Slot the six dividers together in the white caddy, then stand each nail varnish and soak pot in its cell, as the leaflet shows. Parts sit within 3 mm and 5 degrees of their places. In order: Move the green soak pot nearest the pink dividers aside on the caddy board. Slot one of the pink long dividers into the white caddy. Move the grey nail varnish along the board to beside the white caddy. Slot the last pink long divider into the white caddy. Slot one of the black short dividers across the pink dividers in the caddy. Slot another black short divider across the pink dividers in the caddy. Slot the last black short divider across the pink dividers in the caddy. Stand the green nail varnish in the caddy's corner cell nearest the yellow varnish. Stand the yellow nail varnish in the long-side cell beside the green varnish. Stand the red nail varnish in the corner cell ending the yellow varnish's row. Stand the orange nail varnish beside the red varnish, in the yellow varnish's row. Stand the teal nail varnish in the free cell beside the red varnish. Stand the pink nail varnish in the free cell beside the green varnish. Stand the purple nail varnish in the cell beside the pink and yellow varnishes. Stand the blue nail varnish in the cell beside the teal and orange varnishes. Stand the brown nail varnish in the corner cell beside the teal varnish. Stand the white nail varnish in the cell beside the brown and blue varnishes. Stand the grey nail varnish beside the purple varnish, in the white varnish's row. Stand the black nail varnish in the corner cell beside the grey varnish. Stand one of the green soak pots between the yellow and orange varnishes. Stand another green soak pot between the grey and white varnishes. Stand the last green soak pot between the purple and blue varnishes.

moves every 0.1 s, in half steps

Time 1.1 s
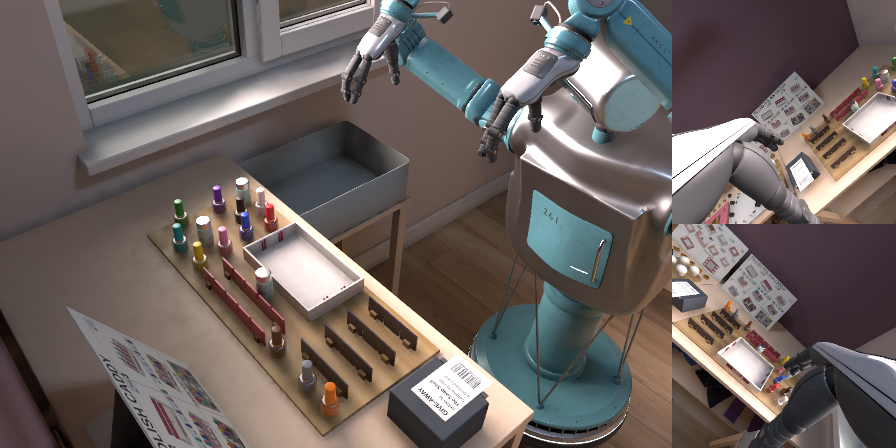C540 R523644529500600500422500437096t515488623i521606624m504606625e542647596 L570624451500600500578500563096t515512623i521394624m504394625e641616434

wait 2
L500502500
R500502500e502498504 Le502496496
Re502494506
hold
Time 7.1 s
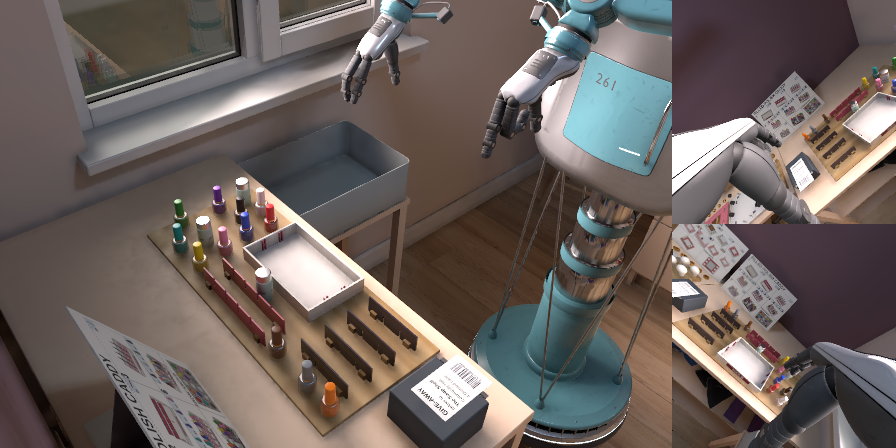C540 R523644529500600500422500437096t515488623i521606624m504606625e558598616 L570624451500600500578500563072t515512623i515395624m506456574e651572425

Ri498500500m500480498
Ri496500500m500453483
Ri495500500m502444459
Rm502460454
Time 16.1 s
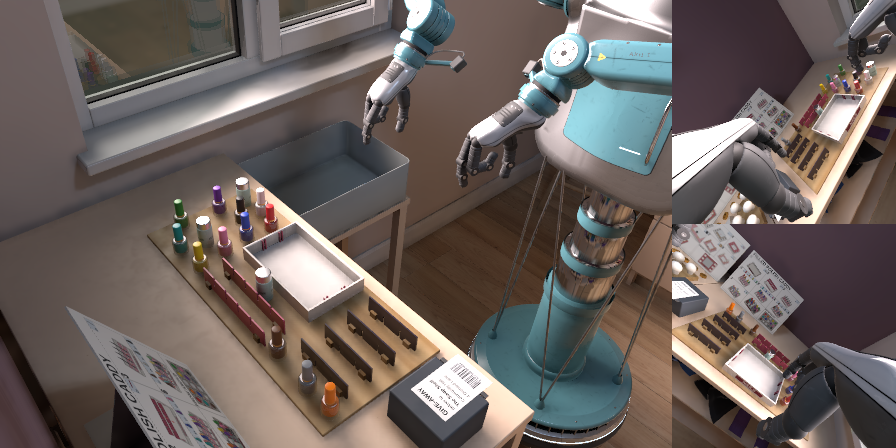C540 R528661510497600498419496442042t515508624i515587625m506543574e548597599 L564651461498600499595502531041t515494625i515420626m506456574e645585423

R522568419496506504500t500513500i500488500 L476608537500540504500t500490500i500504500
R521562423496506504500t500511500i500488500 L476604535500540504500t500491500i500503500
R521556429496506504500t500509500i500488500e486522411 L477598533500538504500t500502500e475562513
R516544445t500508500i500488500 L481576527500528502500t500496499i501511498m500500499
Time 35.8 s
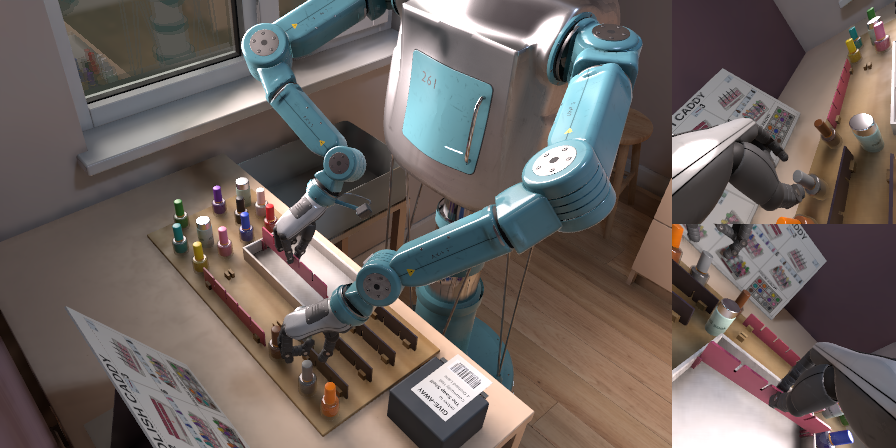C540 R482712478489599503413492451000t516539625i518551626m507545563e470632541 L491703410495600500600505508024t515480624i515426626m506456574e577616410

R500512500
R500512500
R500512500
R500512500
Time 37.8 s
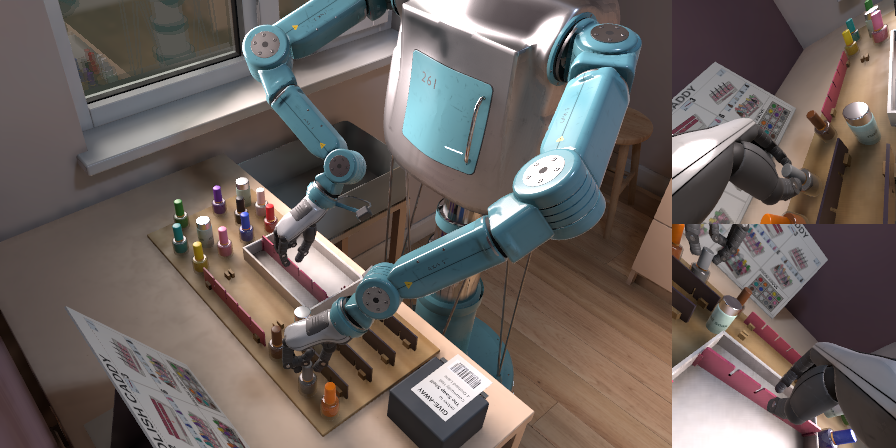C540 R482712479489599503413492451007t516531625i516562626m507544566e470633541 L491710410495600500600505508009t515472624i515440626m506456574e576620411

R484412499t500498500i499505499m500500507 Lt500496500i501506500
R454424496498498500500i500499500m500500505e471444525 Lt500499500i500503499
R422450494m500500504e472450535 L500496500t501495499i501506498m500500499
R395476491496496498500t500501500i500498500e474464545 L500482500t501492498i502509497m500500497
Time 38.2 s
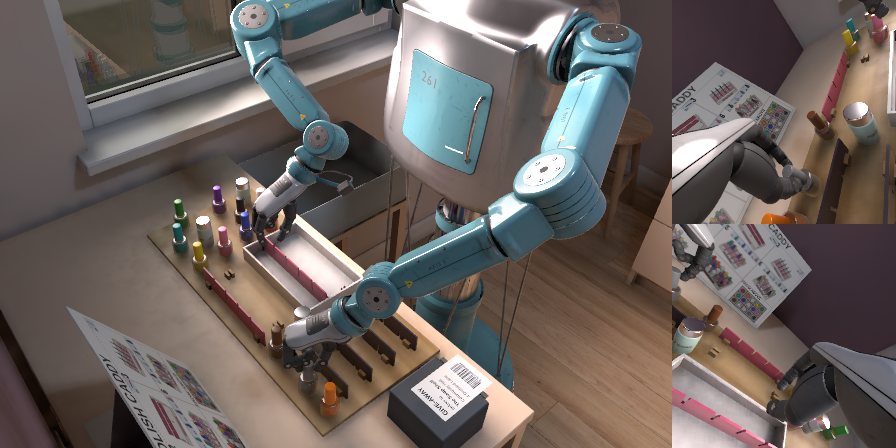C540 R470698478489599502414491450008t516530625i516564626m507543573e464622546 L491709410495600500600505508008t515471625i516442626m506456574e576620411

R379492491494496496500e478476547 L496460504
R373500492494496496500e484482541 L489426525500502500500t500491497i501509497m500500497
R379498491494496498500e489486533 L480400549500504500500m500500497
R404498494494496498500 L468406580500506500500t501491498m500500497
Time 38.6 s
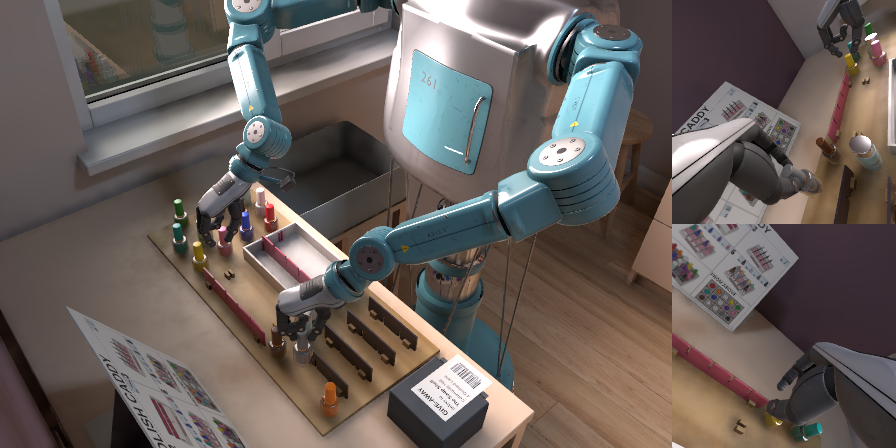C540 R445697476491600497415491448007t516531625i516563625m507543574e461618554 L488693417494600500600506506007t515471624i516443626m506456570e578612409

R432500495 L459432604500506498500m500500497e463468516
R464504498 L451464616500506498500e443488529
R488508499m500500501 L449488618500508500500m500500497e436506537
L453514614502508500500e436526543
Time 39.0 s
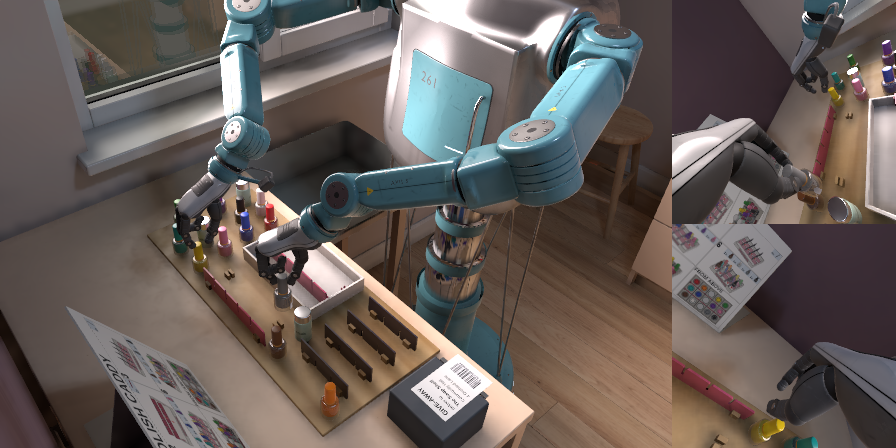C540 R438698475492600496416491447007t516531625i516563625m507543574e461618555 L479687441495600500600505501007t515471624i516443626m507456567e568609414

L457532604502506502500e438536547
L467564578500504500500m500500497
R500500500 L480588549500504500500
L491580522
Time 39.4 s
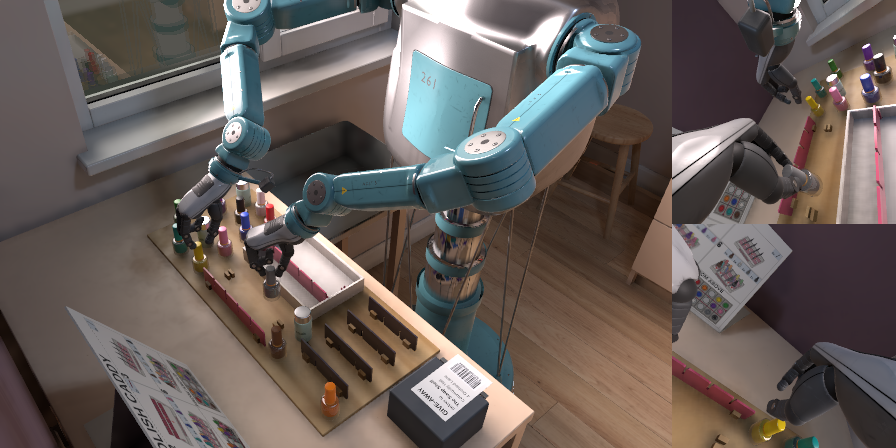C540 R438698475492600496416491447007t516531625i516563625m507543574e461618555 L473701456496600501600504498007t515471624i516443626m507456564e557619424

L498556506
L500528500
hold
hold
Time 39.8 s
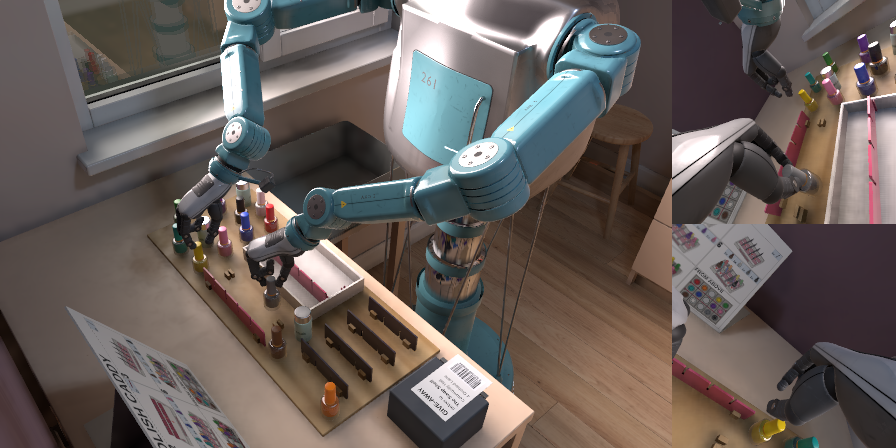C540 R438698475492600496416491447007t516531625i516563625m507543574e461618555 L472706456495600501600505498007t515471624i516443626m507456563e557625426

hold
hold
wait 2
L498498498
hold
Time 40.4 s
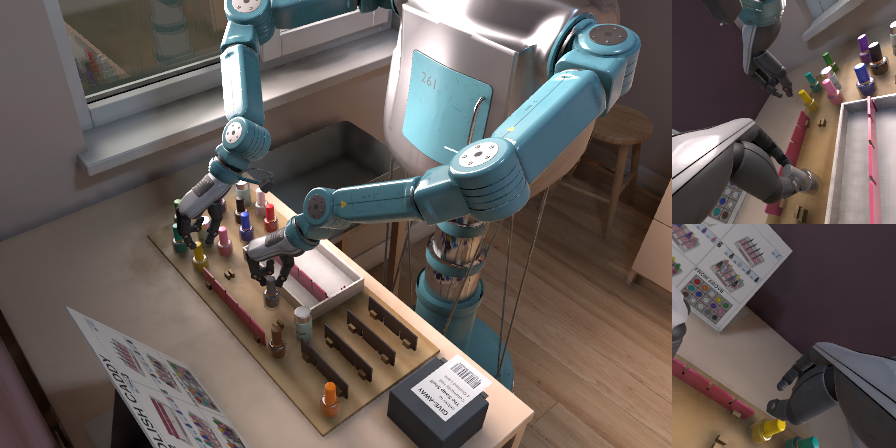C540 R438698475492600496416491447007t516531625i516563625m507543574e461618555 L472706456495600501600505498007t515471624i516443626m507456563e557625426

hold
hold
L498510500500500498500
L496518500
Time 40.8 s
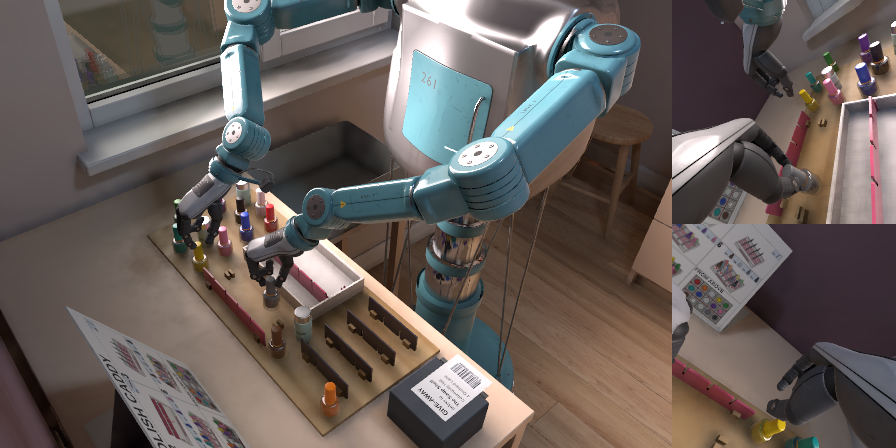C540 R438698475492600496416491447007t516531625i516563625m507543574e461618555 L472707456496600501600504498007t515471624i516443626m507456563e556625427

L496518500500500498500
L498512500
L498508500
hold
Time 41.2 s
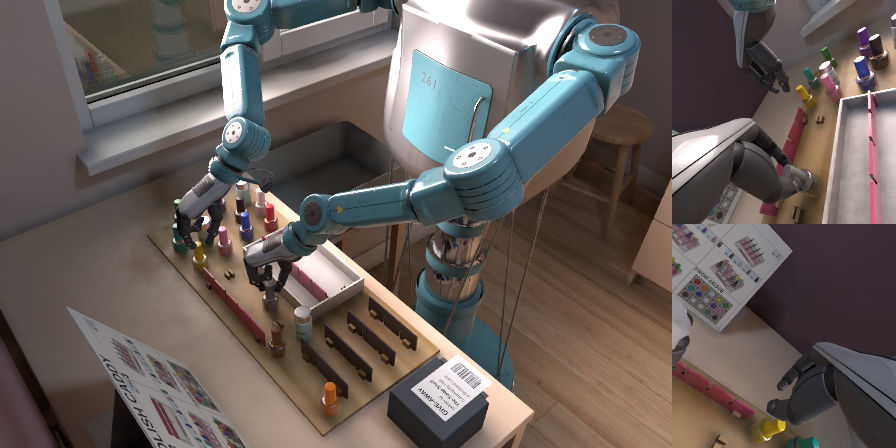C540 R438698475492600496416491447007t516531625i516563625m507543574e461618555 L472710456497600501600504498007t515471624i516443626m507456563e555627428

L500500500
hold
Lt501493498i501506498m500499499
Lt500498500i500502500m500499500
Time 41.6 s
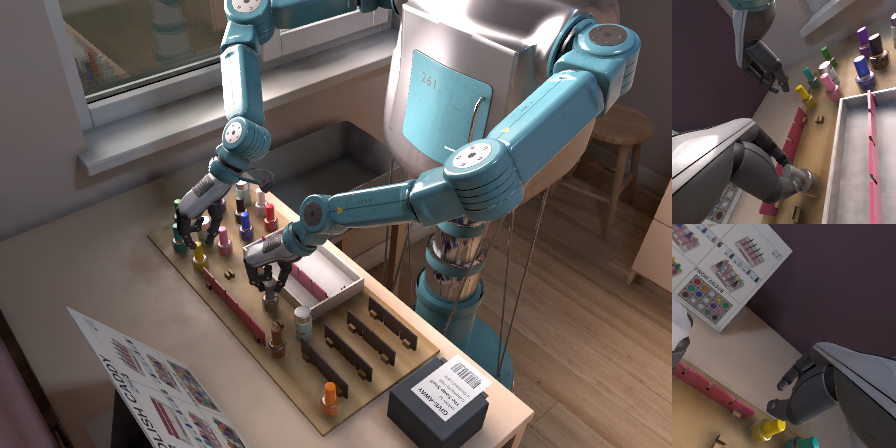C540 R438698475492600496416491447007t516531625i516563625m507543574e461618555 L472710456496600501600504498007t516471624i516442626m507455563e555627428

L500498500t500501500i500499500m500501500
Lt500502500i500499500m500501501
Lt500502500i500498500
L500498500t500502500i500498500
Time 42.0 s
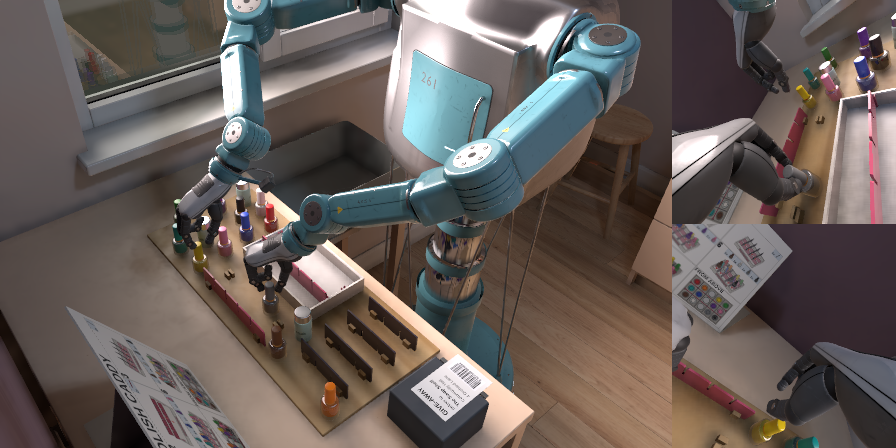C540 R438698475492600496416491447007t516531625i516563625m507543574e461618555 L472710456496600501600504498010t515473625i516440626m507456564e555627428

L500494500t500505500i499493500m500500501
L500478500t500503500i499493500m500500504e498480494
R502500498 L502462500500498500500t500500499e501470488
R511500485 L526462495500490500500t500497500m500502505e521478473
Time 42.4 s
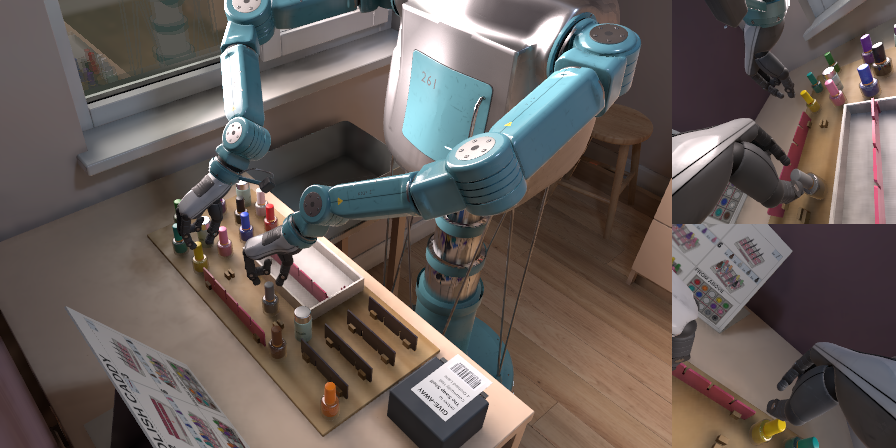C540 R438698475492600496416491447007t516531625i516563625m507543574e461618555 L472705456496600500600504499016t515476624i515434626m507456567e555624427

R527500469 L556474489500478500500i500499499m499500506e544496458
R549502440 L593486480500464502500e570514447
R564510419 L621496475498452504500m500499504e588526444
R563534421 L635500472498446504500e592530452
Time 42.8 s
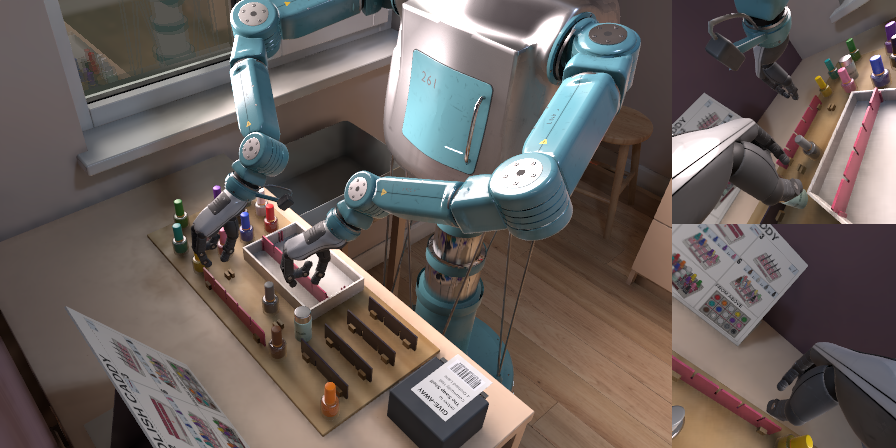C540 R449700461492600496416491447007t516531625i516563625m507543574e465621544 L493701451494600498596506527014t515473625i515432625m506457573e569625417

R547558442500498500500 L639502474498446502500m500500502e588530464
R525564469 L639502474498446502500e585528472
R510552490 L635504476498446502500e579528480
R502528500498500500500 L615520479498454500500e566530491
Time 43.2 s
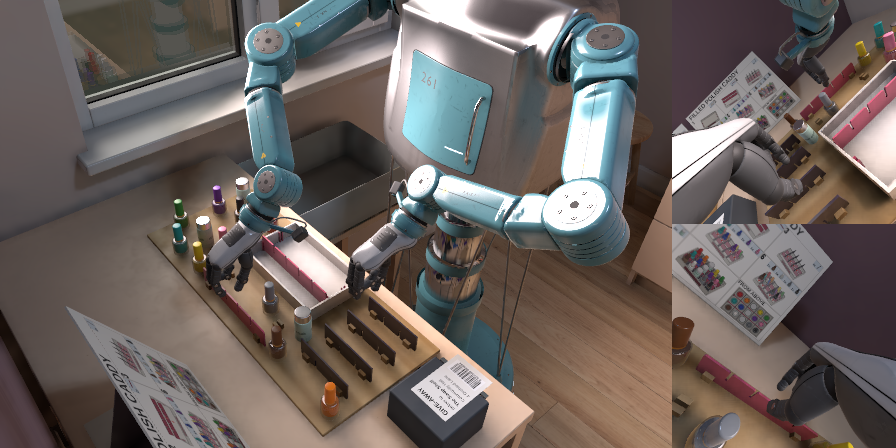C540 R454712456492600496416491447007t516531625i516563625m507543574e472629535 L521702446492600495578509561014t515473625i515432625m506457574e587631410

R500508500 L589538484500466500500e548532502
L554552492500480498500e526532507
L522552495e507528512
L504534498e498516508
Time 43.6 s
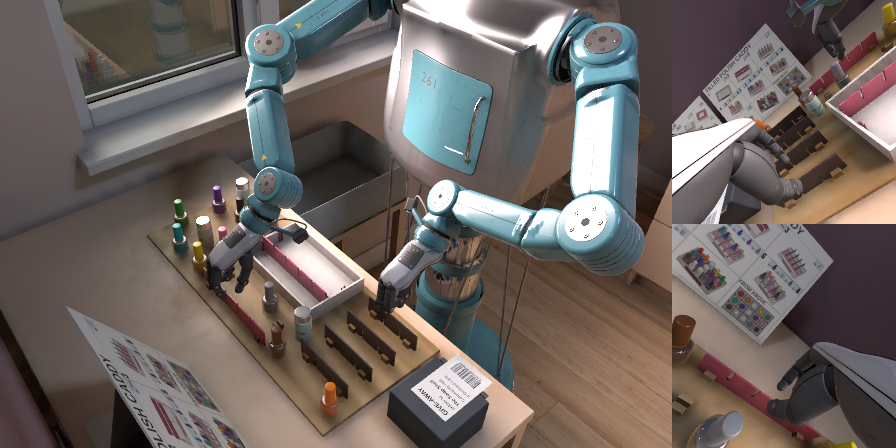C540 R454712456492600496416491447007t516531625i516563625m507543574e472630535 L530711443494600494570509571014t515473625i515432625m506457574e594638411

L500514500500500500500e498506504
hold
hold
R500520500t500503500i500497500
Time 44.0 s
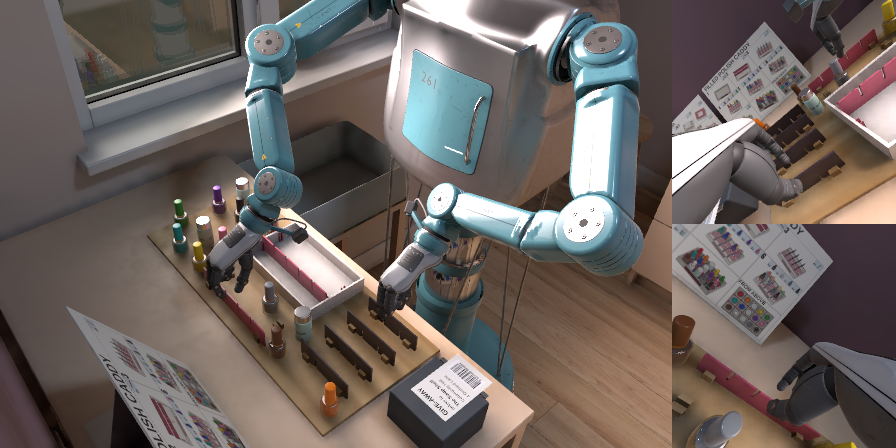C540 R454712456492600496416491447007t516531625i516563625m507543574e472630535 L530712444493600494570509571014t515473625i515432625m506457574e594638411

R500538500t500506500i500495500
R502538500i500495500
R500524500t499505500i500495500
R500512500t500505500i501495500
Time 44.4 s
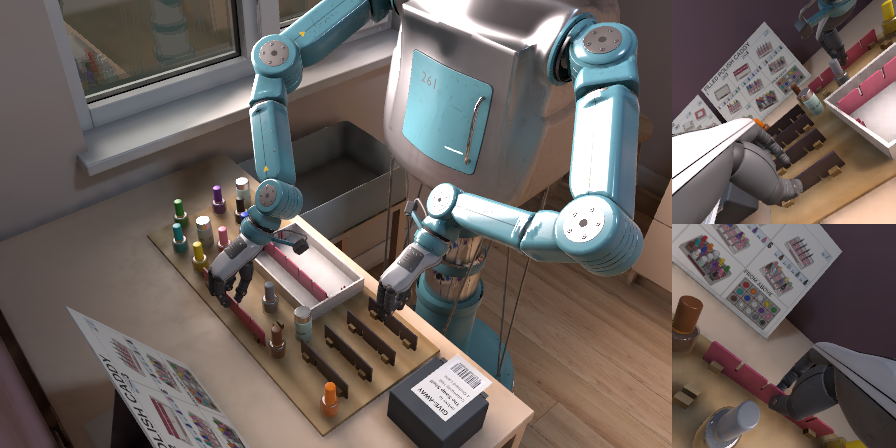C540 R454719456492600496416491447000t515537625i516558626m507543574e475634534 L530712444493600494570509571014t515473625i515432625m506457574e594638411

Rt500505500i501495500
Rt500505500i501494500
Rt500503499i500497499
R500490500t501507497i501494497m500500498
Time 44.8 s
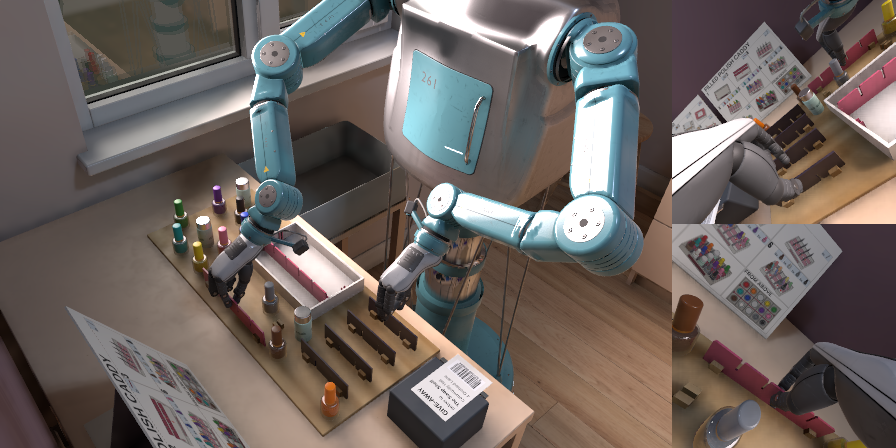C540 R454719456492600496416491447000t515540625i516554626m507543574e475635533 L530712443493600494570509571014t515473625i515432625m506457574e594638411

R500480500t501509496i501493496m500500497
R500468500i501493497m500500497
R500464500i501492498m500500497e486472505
R500476500t501508498m500500497
